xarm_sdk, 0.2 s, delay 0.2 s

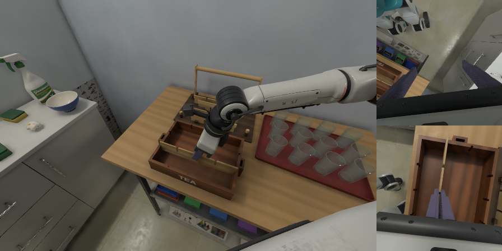R 418 -138 70, 18 21 -96, 77 -64 0, 4. L 337 330 322, 0 0 -100, 0 100 0, 128. Base. Head -17 46. Camera 147 -24 521, 67 -21 -72, -30 -96 0
right.set_servo_cartesian([417.5, -138.3, 70.5, 179.9, -16.0, 50.5])
right.set_gripper_position(28)
left.set_servo_cartesian([337.3, 330.2, 322.1, -180.0, 0.1, -179.9])
left.set_gripper_position(850)
base.move(0.0, 0.0, 0.0)
head.move(-17.2, 45.7)

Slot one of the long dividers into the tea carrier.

right.set_servo_cartesian([419.2, -139.7, 66.7, 179.9, -16.0, 50.5])
right.set_gripper_position(2)
left.set_servo_cartesian([337.3, 330.3, 322.1, -180.0, 0.1, -179.9])
base.move(-0.3, 0.0, 0.0)
head.move(-17.0, 45.7)
